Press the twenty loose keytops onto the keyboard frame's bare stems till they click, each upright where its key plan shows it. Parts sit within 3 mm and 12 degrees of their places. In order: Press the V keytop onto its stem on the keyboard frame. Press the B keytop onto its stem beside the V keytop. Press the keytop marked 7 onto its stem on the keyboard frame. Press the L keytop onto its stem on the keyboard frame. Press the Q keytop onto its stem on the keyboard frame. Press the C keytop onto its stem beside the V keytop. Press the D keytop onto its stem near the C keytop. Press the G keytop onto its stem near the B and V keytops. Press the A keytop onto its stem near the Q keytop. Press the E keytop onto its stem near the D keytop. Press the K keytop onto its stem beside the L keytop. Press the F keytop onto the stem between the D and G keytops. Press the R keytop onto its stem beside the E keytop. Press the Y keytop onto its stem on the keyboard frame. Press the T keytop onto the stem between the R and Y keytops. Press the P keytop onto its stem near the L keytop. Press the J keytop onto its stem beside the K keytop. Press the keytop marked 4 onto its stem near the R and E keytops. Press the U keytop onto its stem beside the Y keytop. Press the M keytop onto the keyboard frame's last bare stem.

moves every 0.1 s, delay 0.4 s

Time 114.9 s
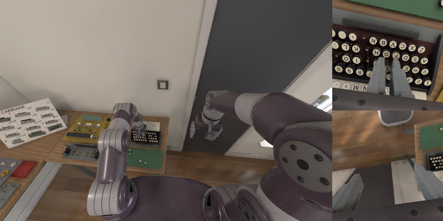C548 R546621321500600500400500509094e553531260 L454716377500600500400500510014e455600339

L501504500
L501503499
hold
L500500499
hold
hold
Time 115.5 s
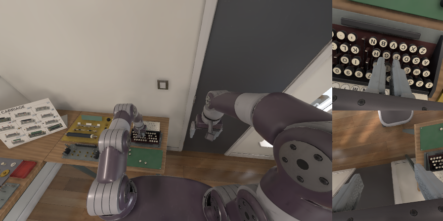C548 R546621321500600500400500509094e553531260 L454718377500600500400500510014e455602339

L500500499500500500510
L500500499500500500505
hold
hold
L500498499
L500495499
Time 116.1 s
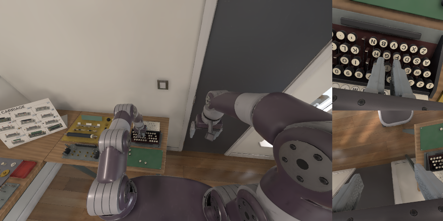C548 R546621321500600500400500509094e553531260 L454718377500600500400500510023e455602340

L500494499500500500481
hold
hold
hold
L500501499
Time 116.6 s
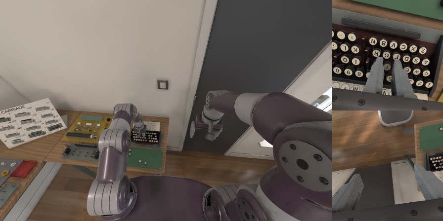C548 R546621321500600500400500509094e553531260 L454717377500600500400500510000e455601339

L500505499
L500509499
L501511499
L501514499
L500514498
hold
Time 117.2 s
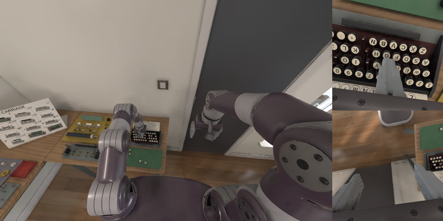C548 R546621321500600500400500509094e553531260 L453718377500600500400500510000e455602340

hold
L500500499
L500489498499498499522
L496487494499488499500
L490493486500475500500
